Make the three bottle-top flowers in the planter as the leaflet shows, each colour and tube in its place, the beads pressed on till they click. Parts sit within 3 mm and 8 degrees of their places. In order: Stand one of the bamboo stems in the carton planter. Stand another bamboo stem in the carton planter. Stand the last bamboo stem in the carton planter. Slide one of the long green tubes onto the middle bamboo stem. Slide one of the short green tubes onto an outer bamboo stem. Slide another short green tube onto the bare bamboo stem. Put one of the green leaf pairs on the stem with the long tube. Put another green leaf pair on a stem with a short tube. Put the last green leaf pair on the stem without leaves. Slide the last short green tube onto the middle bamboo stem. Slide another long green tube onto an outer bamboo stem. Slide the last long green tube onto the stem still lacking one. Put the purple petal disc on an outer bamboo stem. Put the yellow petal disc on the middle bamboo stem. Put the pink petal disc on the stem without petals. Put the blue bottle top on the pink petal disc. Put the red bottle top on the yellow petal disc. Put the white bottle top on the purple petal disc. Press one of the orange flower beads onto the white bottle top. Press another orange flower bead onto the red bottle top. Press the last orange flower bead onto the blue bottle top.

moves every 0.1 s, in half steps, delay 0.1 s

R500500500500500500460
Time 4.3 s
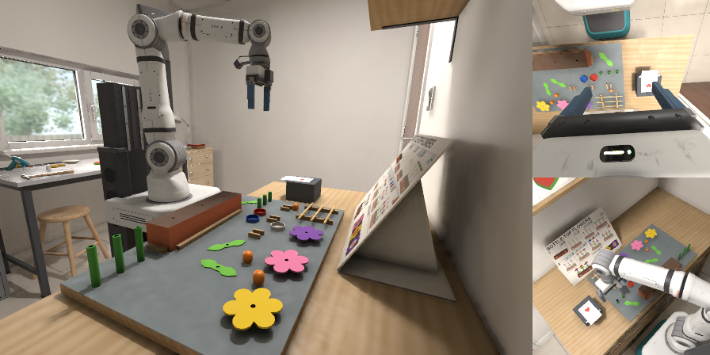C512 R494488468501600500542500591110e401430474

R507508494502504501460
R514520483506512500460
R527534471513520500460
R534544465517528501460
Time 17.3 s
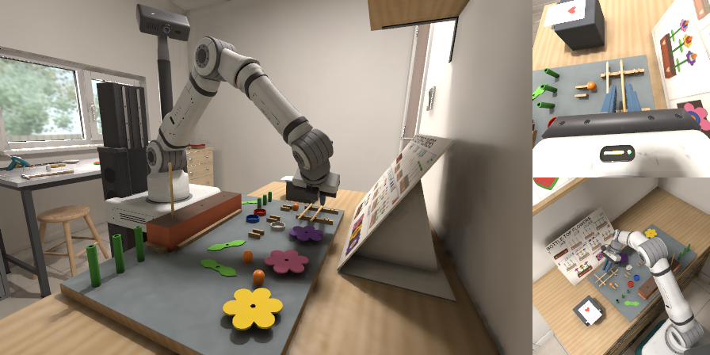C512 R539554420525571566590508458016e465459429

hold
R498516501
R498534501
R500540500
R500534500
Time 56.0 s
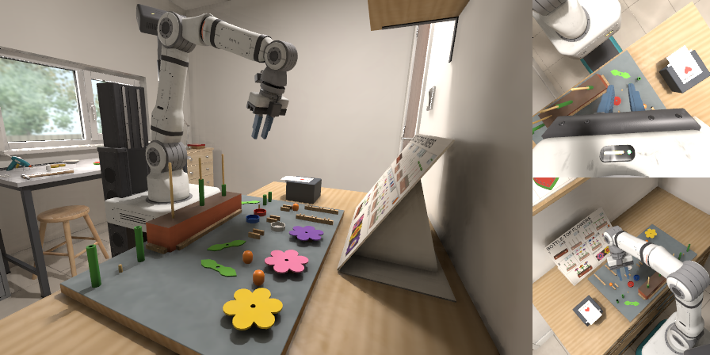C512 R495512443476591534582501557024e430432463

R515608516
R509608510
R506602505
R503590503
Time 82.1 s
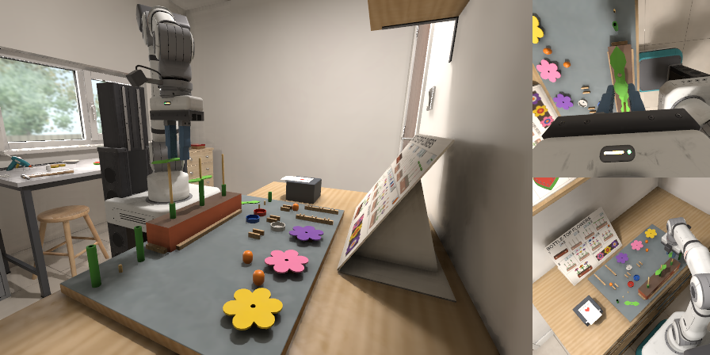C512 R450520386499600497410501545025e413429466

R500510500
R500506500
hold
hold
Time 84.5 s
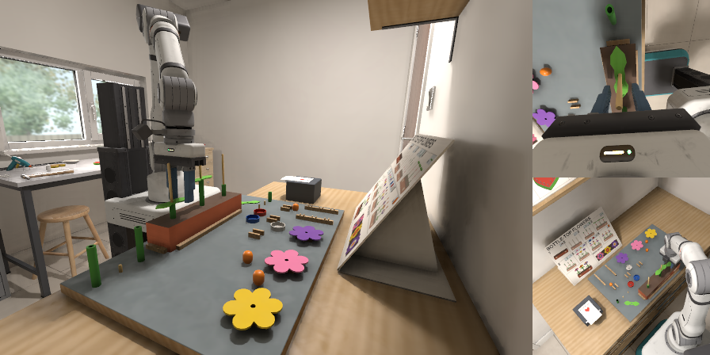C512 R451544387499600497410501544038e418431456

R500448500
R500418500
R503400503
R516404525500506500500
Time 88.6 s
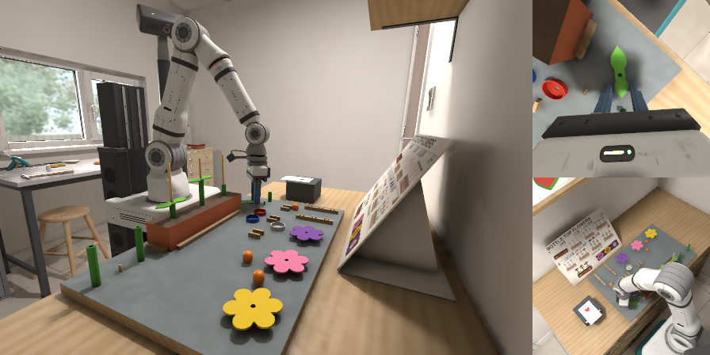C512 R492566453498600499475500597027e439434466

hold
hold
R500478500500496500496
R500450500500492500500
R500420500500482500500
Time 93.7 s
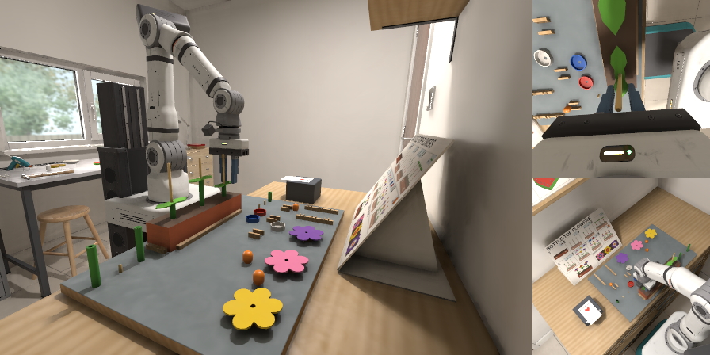C512 R472544432499600497410501543025e410429473

R500500500502500499513
hold
hold
hold
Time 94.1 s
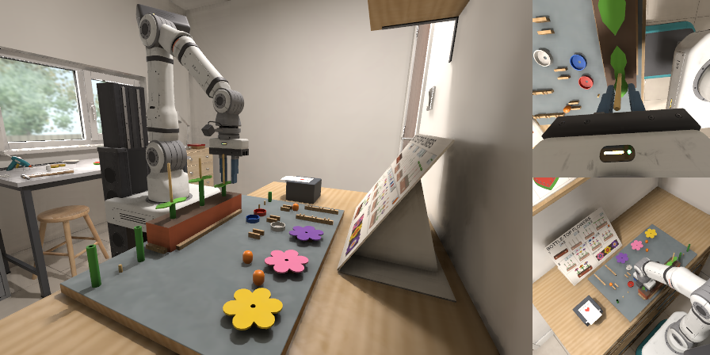C512 R472544432500600498410501543025e410429473

hold
hold
R500496500
R500474500
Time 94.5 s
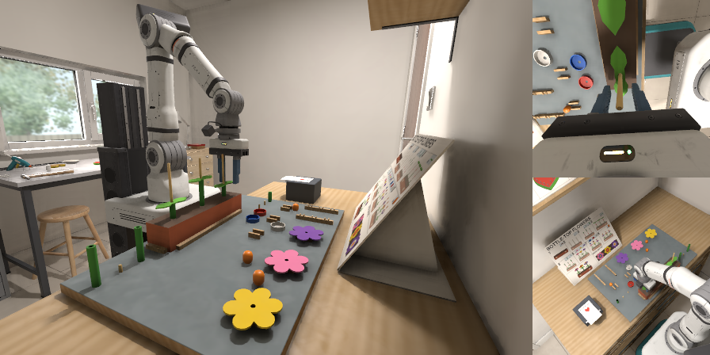C512 R472544432500600498410501543038e410429473

R500446500
R500416500498500501500
R503406503
R527434519500506500500
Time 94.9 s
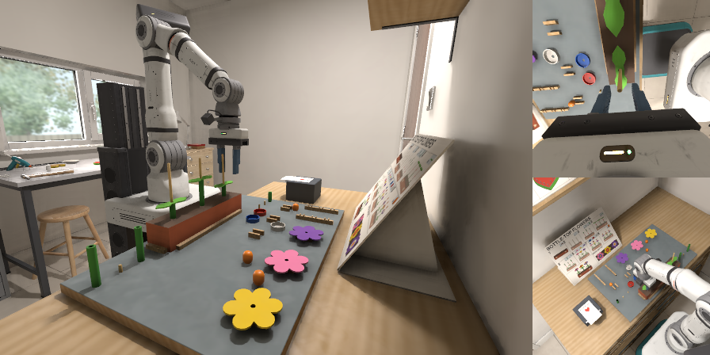C512 R472534432500600497410501543038e404429477

R551476537502512499488
R569522551502516499500
R575550555502516499500
R576566559502518499500
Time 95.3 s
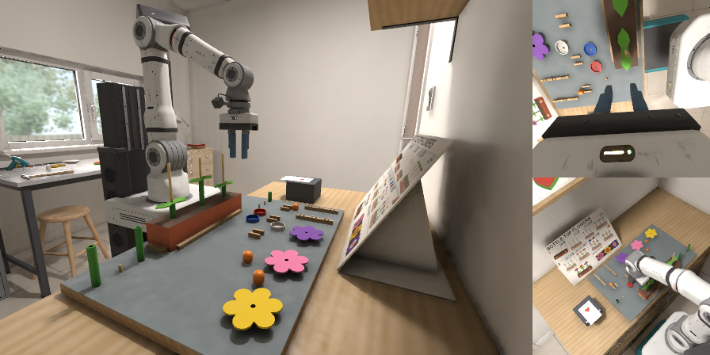C512 R481527438500600497413501549027e405429476

R577570557504518499500
R573568556503516497500
R567566551503516497500
R552558541501512498500
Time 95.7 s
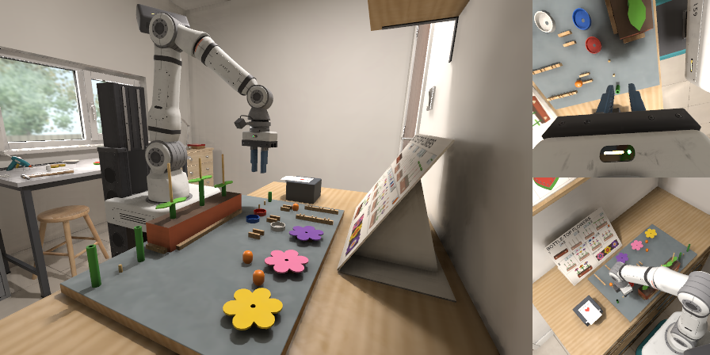C512 R496540450500600499420500560026e422430470

R537550527502508499500
R519534513
R507520504
R500508500
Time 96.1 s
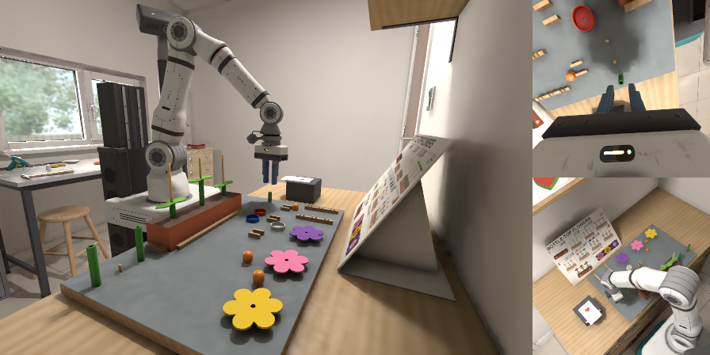C512 R505551456500600500424500565026e435432469

hold
hold
hold
R500518500
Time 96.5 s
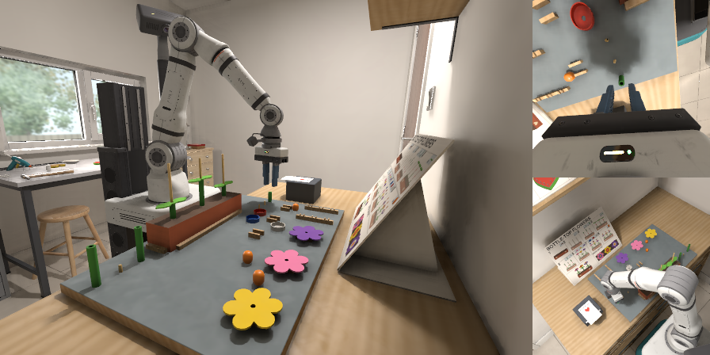C512 R505552456500600500424500565026e435433469

R500536500
R500542500500502500500
R498536501
R498526501
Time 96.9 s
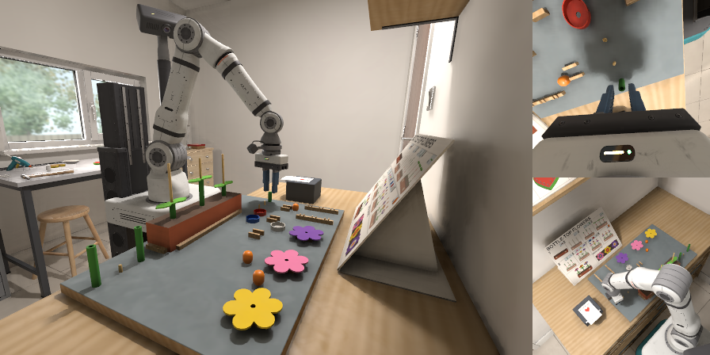C512 R505558456500600500424500565026e439434468

R500514500
R500506500
hold
hold
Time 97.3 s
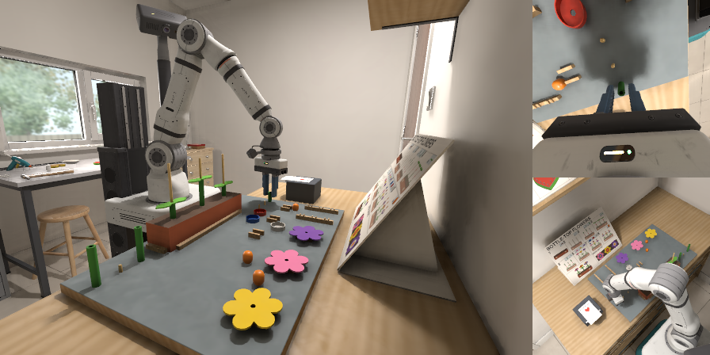C512 R505561456500600500424500565026e442435467

R500498500500500500482
hold
hold
hold
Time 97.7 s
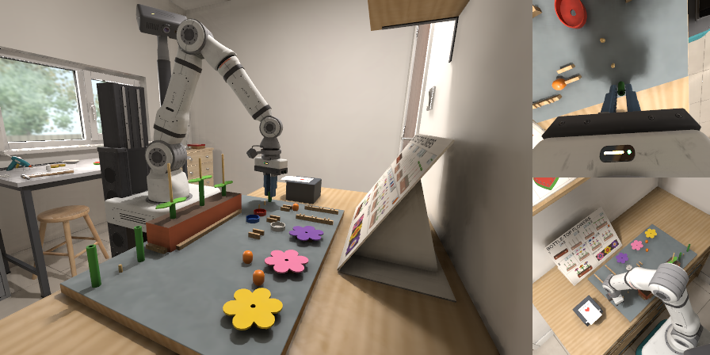C512 R505561456500600500424500565012e442435467

hold
hold
R500500500500500500495
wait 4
R500476500
R500450500
R498420501
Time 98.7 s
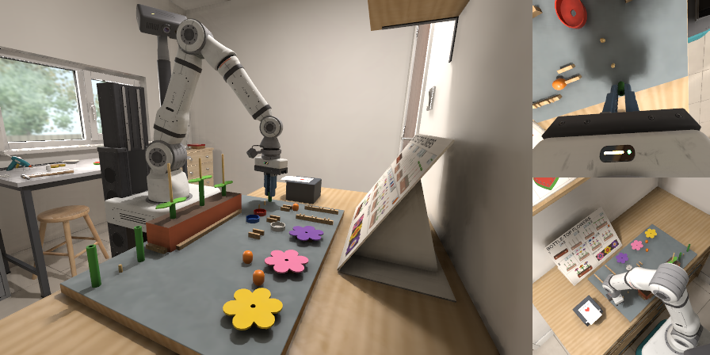C512 R505560456500600500424500565011e441434468

R498404501
R497396497
R494396493
R490396486
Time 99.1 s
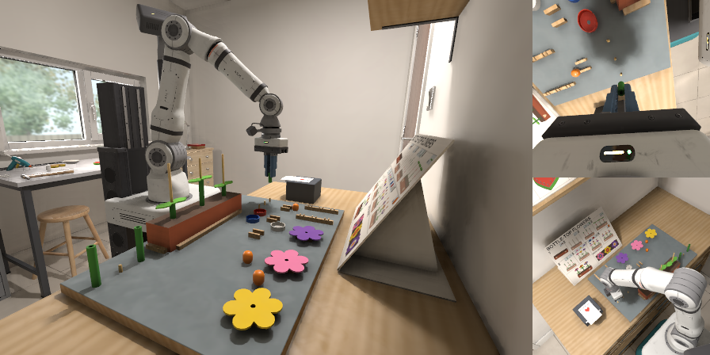C512 R504541456501600500424501565011e428431470

R481398478
R471406465
R462414455
R450430444
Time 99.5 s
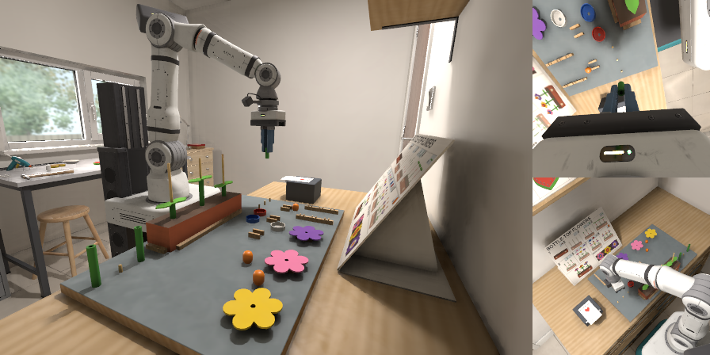C512 R500520452501600500424501565011e415429472

R443444433
R436462425
R433476422
R429492421
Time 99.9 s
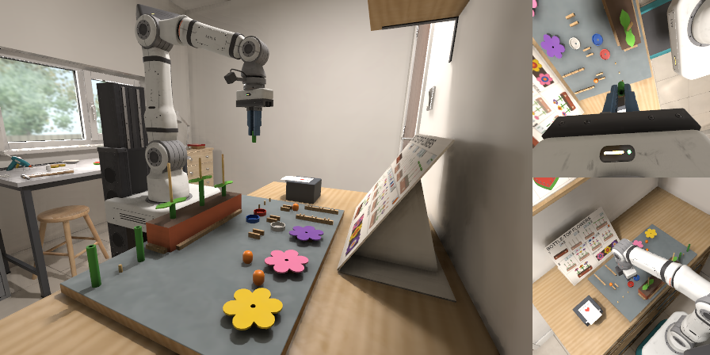C512 R489508439501600501424500565011e406429475

R428502419
R430510418
R430516418
R433520422
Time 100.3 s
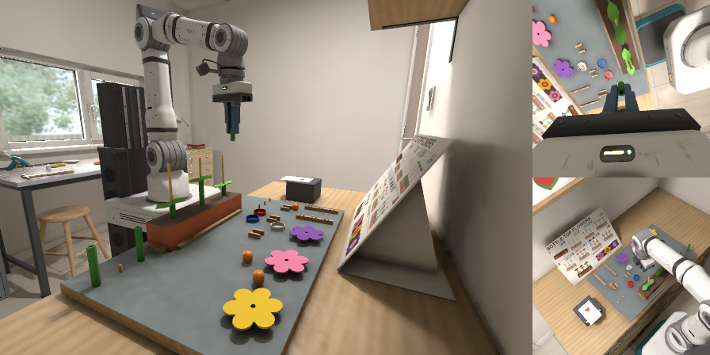C512 R475507422501600501424500565011e403430479

R437520429
R452520443
R465520458
R481518477
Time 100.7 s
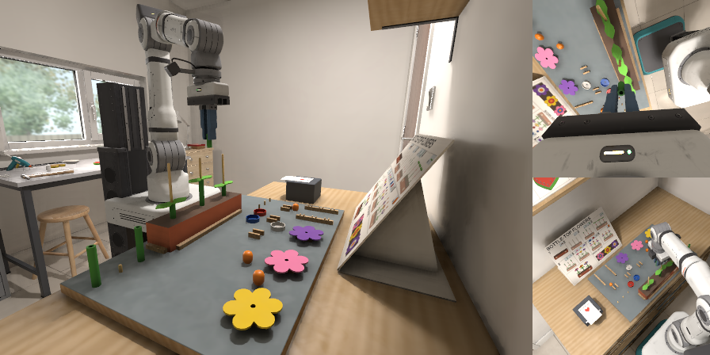C512 R462511408501600500424500565011e406429478

R490512488
R497506497
hold
hold
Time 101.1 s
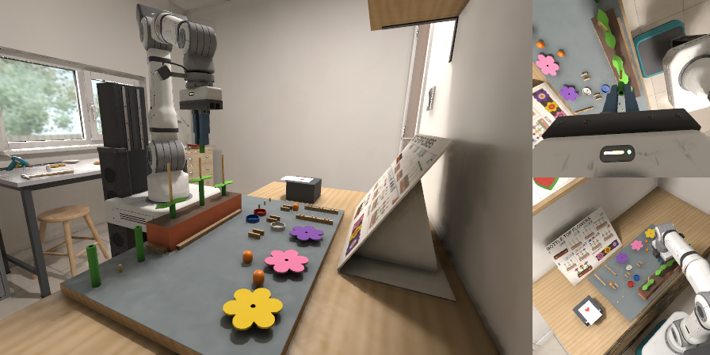C512 R459513405500600500424500565011e407429477

hold
R494506493
R490512488
R493514492
R497512497
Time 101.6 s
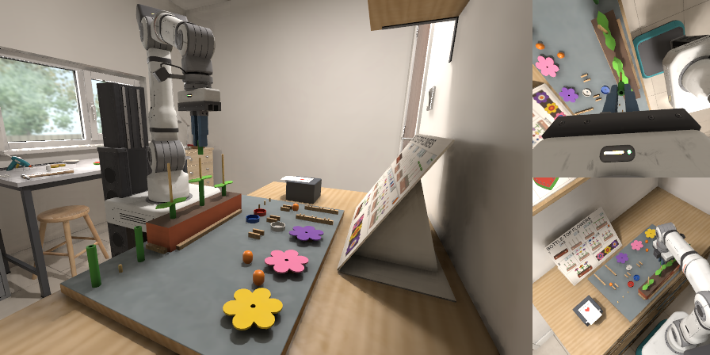C512 R458514404500600500424500565011e408429476

R500510500
R500510500
hold
R500502500
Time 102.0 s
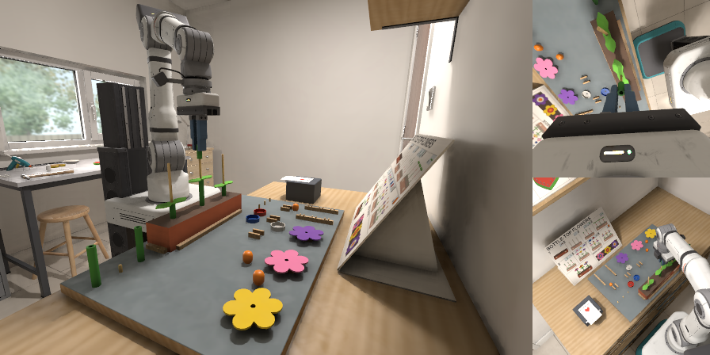C512 R458517403500600500424500565011e408429476

R500500500
hold
R500504500
R500520500
R502540501
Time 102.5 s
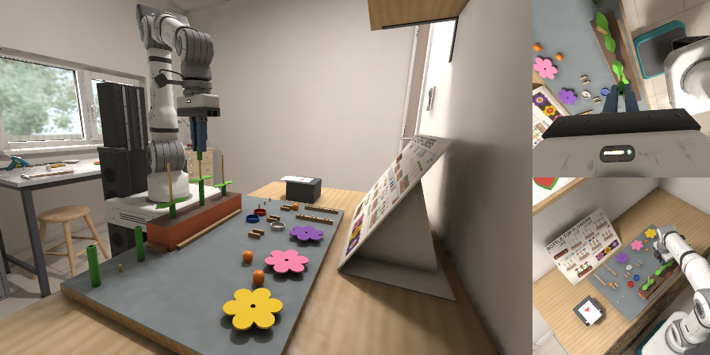C512 R458517403500600500424500565011e408429476

R502550501
R501550502
R500536500
R500520500
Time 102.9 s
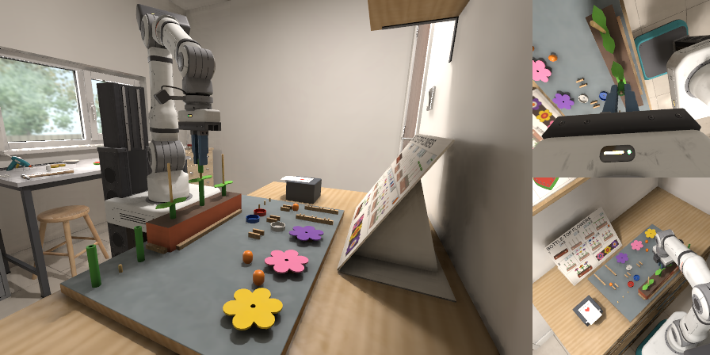C512 R458527403500600500424500565011e410429472

R500508500
hold
hold
hold
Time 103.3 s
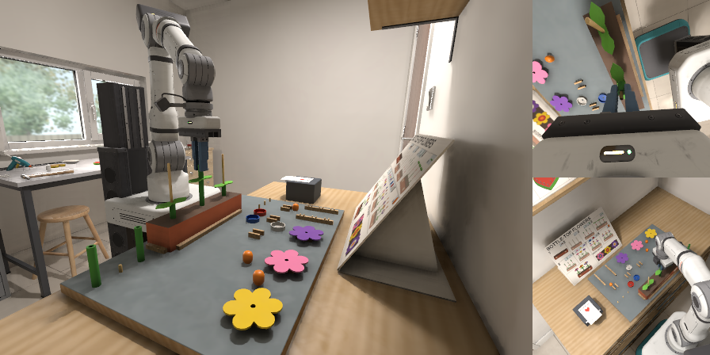C512 R458529403500600500424500565011e411429471

R500500500500500500513
hold
hold
hold
R500500500
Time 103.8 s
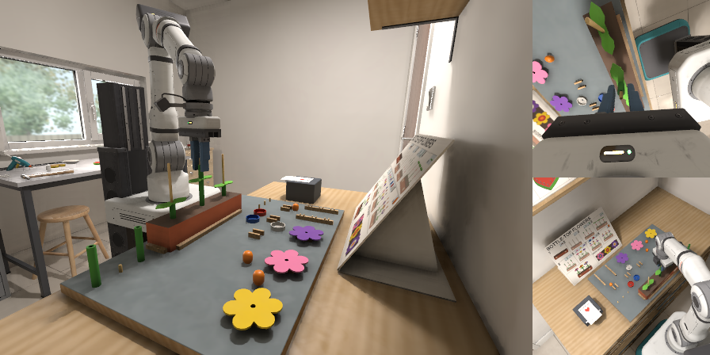C512 R458529403500600500424500565024e411429471

hold
R500488500
R500464500
R499436498
R497412497
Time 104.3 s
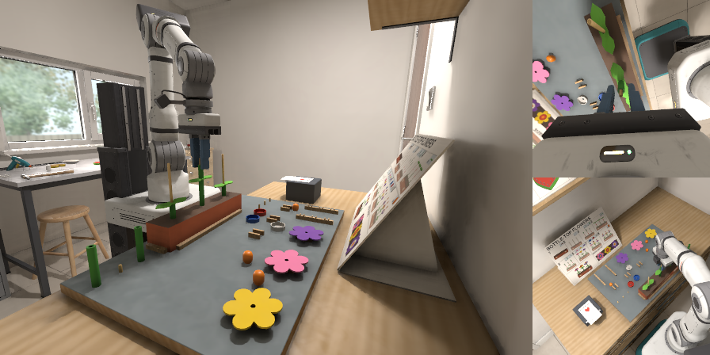C512 R459526403500600500424500565024e410429473

R489414478
R476438449
R467474422
R461508409
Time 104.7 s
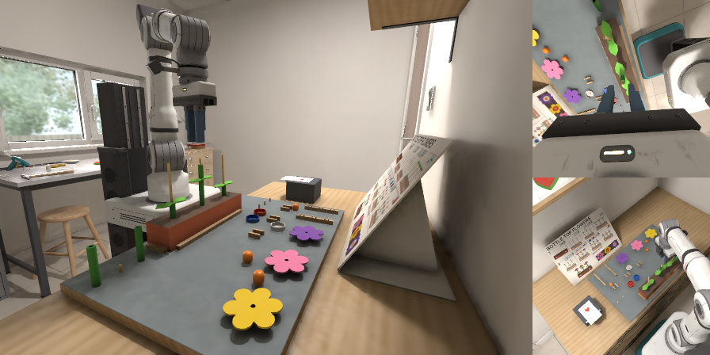C512 R456510399501600499424501565024e409429475

R458530408
R456542409
R456544409
R458544408
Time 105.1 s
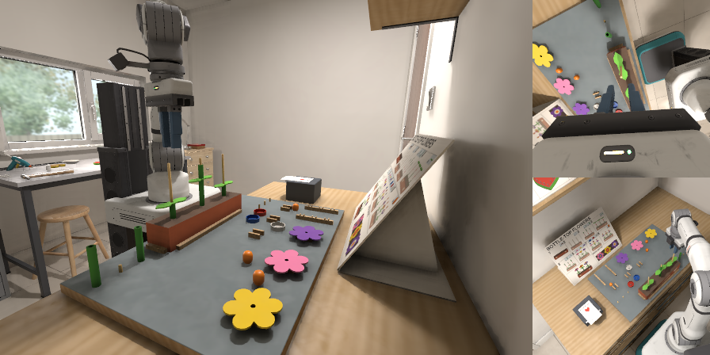C512 R448514380500600500424500565024e414430462

R458546408
R458546408
R459546410
R459546410
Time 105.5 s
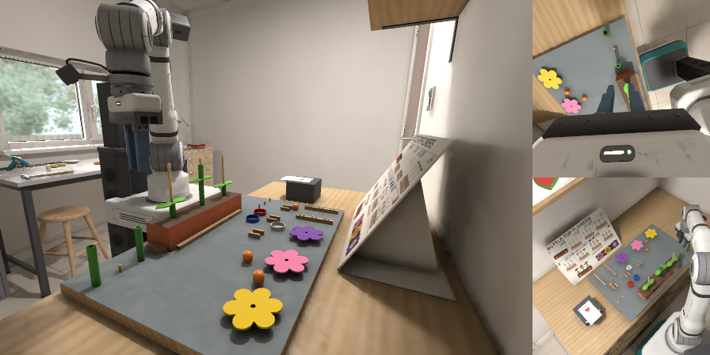C512 R439523361500600500424500565024e417433445

R461552416
R465558425
R476558447
R488554474
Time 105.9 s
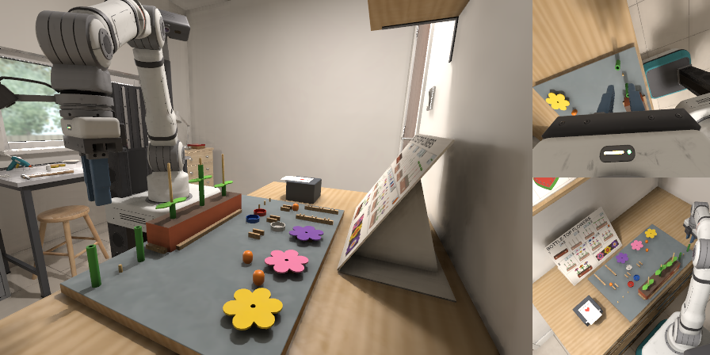C512 R431533344500600500424500565024e417440428

R498542492
R500528500
R500514500
hold
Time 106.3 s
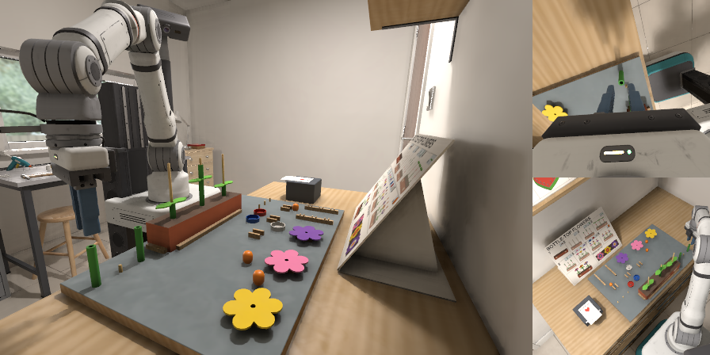C512 R430542340500600500424500565024e417443423

hold
hold
R501518502
R501534502
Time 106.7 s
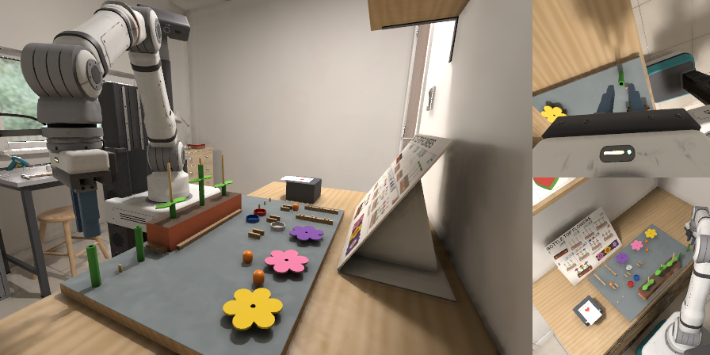C512 R430543340500600500424500565024e417443422

R500542500
R500536500
R500526500
R500514500
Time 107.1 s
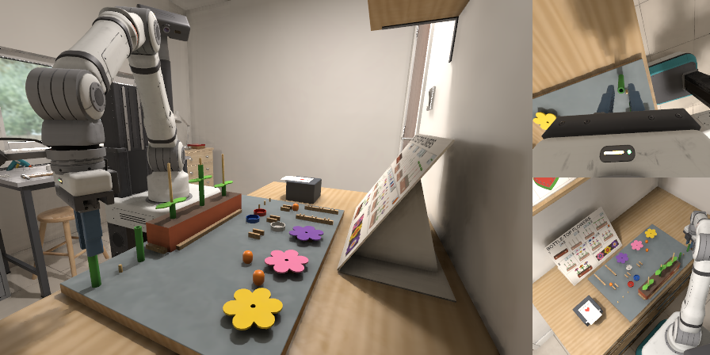C512 R430551340500600500424500565024e418445420

R500506500
hold
hold
R500500500500500500484
hold
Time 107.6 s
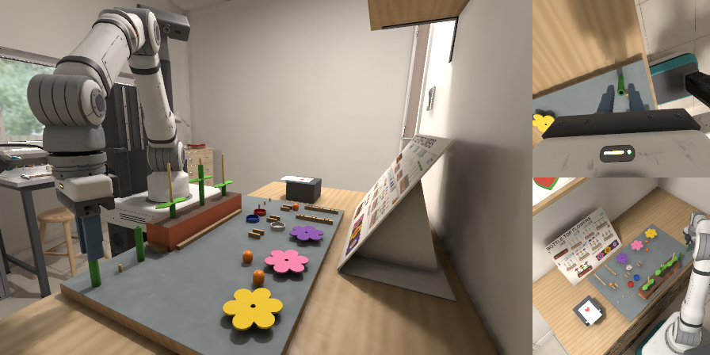C512 R430552340500600500424500565024e418446419

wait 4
R500500500500500500495
hold
hold
hold
R500476500
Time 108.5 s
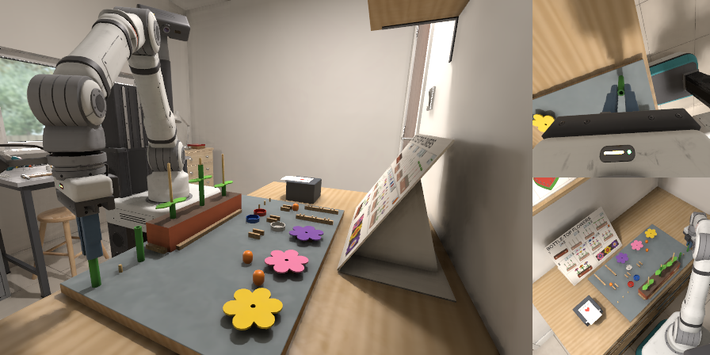C512 R430552340500600500424500565011e418446419

R501452502
R505426511
R511414524
R518412541
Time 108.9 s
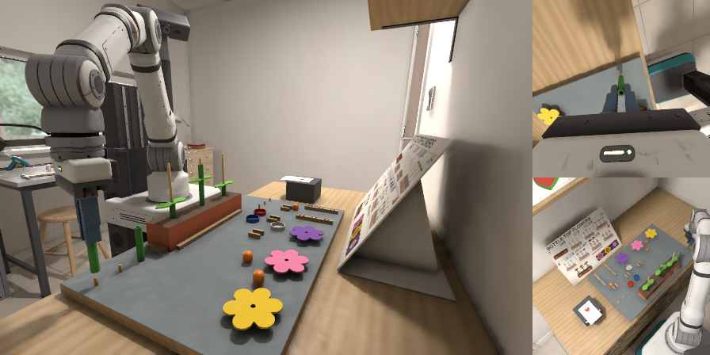C512 R430544341500600500424500565011e418443423

R523418556
R527422565
R529424569
R531426568
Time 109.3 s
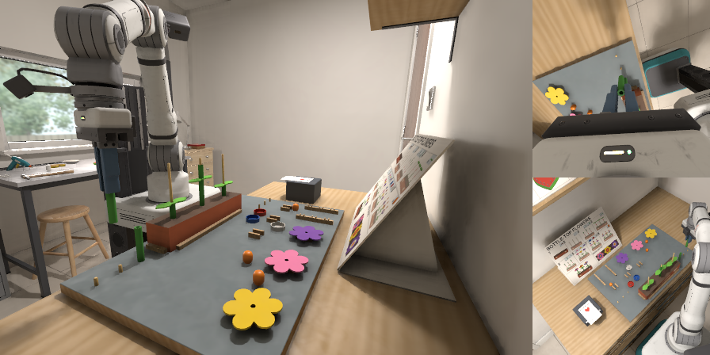C512 R435526352500600499424500565011e417436437

R530428566
R530426566
R529426569
R527432565
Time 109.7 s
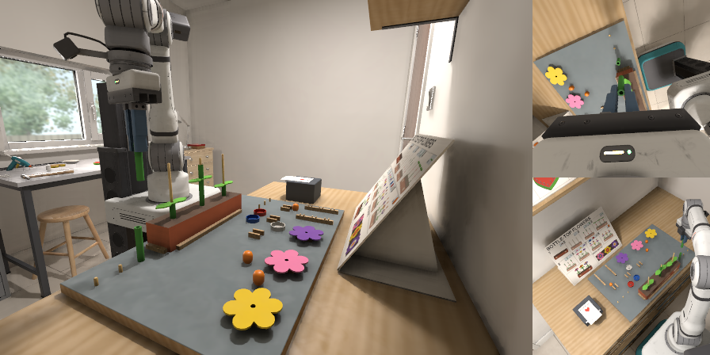C512 R441511366500600499424500565011e416431453

R526440559
R522456546
R515474535
R508492519
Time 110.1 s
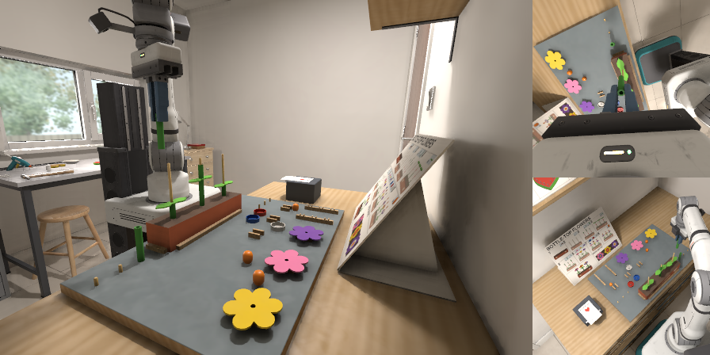C512 R446499378500600499424500565011e413430464

R504504507
hold
hold
hold
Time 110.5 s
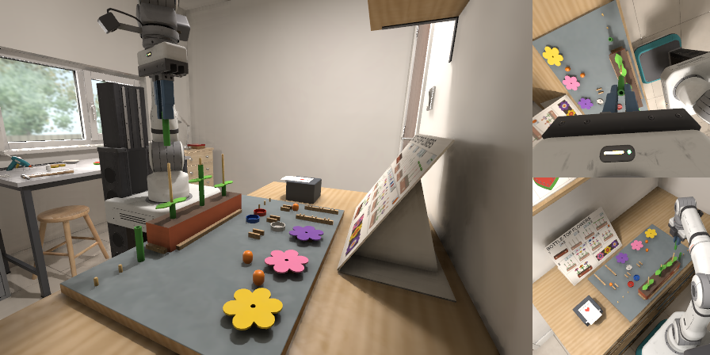C512 R447498381500600500424500565011e413430466

R499516498
R500532500
R500538500
R501532502
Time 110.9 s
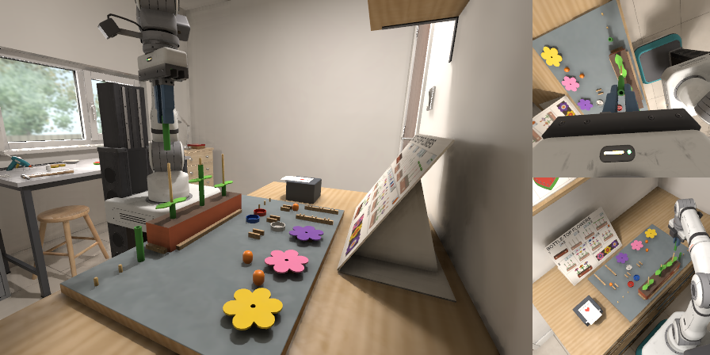C512 R447502381500600500424500565011e413430466

R500524500
R500518500
R500512500
R500512500
